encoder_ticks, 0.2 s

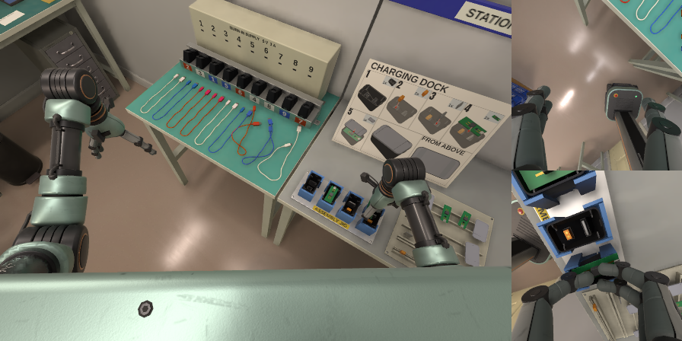R joints -4 21 93 16 -92 51, 382 -376 881, -5 -9 -99, 65 -76 3, 4, tips 0 -13 130, 12 10 132, -12 7 130. L joints 21 22 93 22 -114 91, 506 360 1050, 0 0 -100, 0 -100 0, 126, tips 0 75 145, 12 -74 147, -12 -74 147. Torso joints 902. Base. Camera 118 -1 1645, 47 -1 -88, -1 -100 0
1997,2285,3110,2229,1005,2628,4,0,-13,130,12,10,132,-12,7,130,2284,2294,3109,2299,754,3087,126,0,75,145,12,-74,147,-12,-74,147,902,0,0,2048

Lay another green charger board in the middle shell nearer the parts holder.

2032,2201,3094,2146,981,2640,1,0,-11,129,12,8,130,-12,8,130,2284,2293,3110,2300,754,3087,126,0,75,145,12,-74,147,-12,-74,147,902,0,0,2048
